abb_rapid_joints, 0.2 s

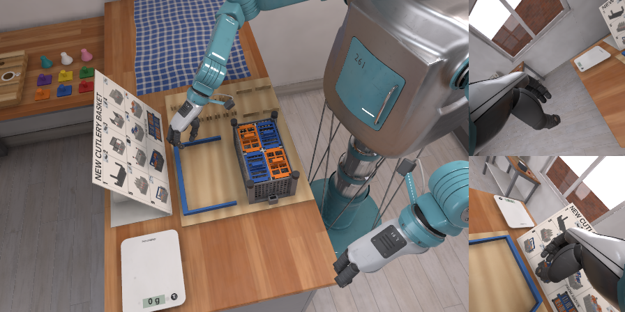R joints 73 37 -85 85 43 -51 51, 598 -174 173, 11 2 -99, 98 18 11, 22, tips 15 28 124, 21 65 125, 4 66 125. L joints 87 73 -63 105 76 -80 30, 480 390 393, 0 0 -100, -100 1 0, 40, tips 15 -19 124, 21 -74 125, 4 -74 125. Torso joints 496. Base. Camera 731 475 1027, -23 -51 -83, -88 47 -5
T_ROB_R: MoveAbsJ [72.9,37.0,-84.8,85.2,43.0,-51.2,51.3], vmax, fine, tool0;
T_ROB_R: g_MoveTo 22.3;
T_ROB_R: Set_thumb [15.0,27.9,124.1];
T_ROB_R: Set_index [21.5,64.8,124.9];
T_ROB_R: Set_middle [3.9,65.6,125.2];
T_ROB_L: MoveAbsJ [87.3,72.9,-63.4,104.8,75.9,-80.0,30.0], vmax, fine, tool0;
T_ROB_L: g_MoveTo 40.0;
T_ROB_L: Set_thumb [14.8,-19.1,124.2];
T_ROB_L: Set_index [21.0,-73.9,125.2];
T_ROB_L: Set_middle [4.2,-74.3,125.4];
Set_torso [495.6];
Set_base [0.0,0.0,0.0];

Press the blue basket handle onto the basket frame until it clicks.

T_ROB_R: MoveAbsJ [67.7,32.4,-83.2,76.3,31.5,-53.6,64.7], vmax, fine, tool0;
T_ROB_R: g_MoveTo 22.5;
T_ROB_R: Set_thumb [14.9,27.4,124.1];
T_ROB_R: Set_middle [3.9,65.0,125.2];
T_ROB_L: g_MoveTo 39.9;
T_ROB_L: Set_thumb [14.6,-18.8,124.0];
T_ROB_L: Set_index [21.0,-74.1,125.2];
T_ROB_L: Set_middle [4.3,-74.5,124.9];
Set_base [-0.1,0.0,0.0];
